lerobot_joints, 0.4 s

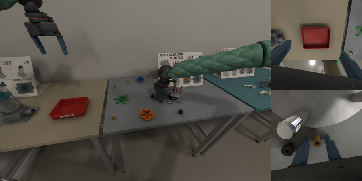R joints 116 33 -119 117 -77 68 120, 657 -61 24, 0 0 -100, -69 -72 0, 34. L joints 2 115 19 113 121 -98 35, 554 523 343, 0 1 -100, 11 -99 -1, 110. Torso joints 556. Base. Camera 146 20 452, 80 15 -58, 19 -98 0
{"right_j1.pos": 116.1, "right_j2.pos": 32.8, "right_j3.pos": -119.3, "right_j4.pos": 117.4, "right_j5.pos": -76.8, "right_j6.pos": 67.5, "right_j7.pos": 120.4, "right_grip.pos": 31, "left_j1.pos": 1.8, "left_j2.pos": 115.2, "left_j3.pos": 19.1, "left_j4.pos": 112.6, "left_j5.pos": 120.9, "left_j6.pos": -97.7, "left_j7.pos": 34.9, "left_grip.pos": 100, "t1.pos": 556.4, "forward.pos": 0.0, "left.pos": 0.0, "turn_left.pos": 0.0}

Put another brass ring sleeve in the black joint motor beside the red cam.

{"right_j1.pos": 116.1, "right_j2.pos": 32.8, "right_j3.pos": -119.3, "right_j4.pos": 117.3, "right_j5.pos": -76.7, "right_j6.pos": 67.7, "right_j7.pos": 119.9, "right_grip.pos": 2, "left_j1.pos": 1.8, "left_j2.pos": 115.2, "left_j3.pos": 19.1, "left_j4.pos": 112.5, "left_j5.pos": 120.9, "left_j6.pos": -97.7, "left_j7.pos": 34.9, "left_grip.pos": 100, "t1.pos": 556.3, "forward.pos": 0.0, "left.pos": 0.0, "turn_left.pos": 0.0}
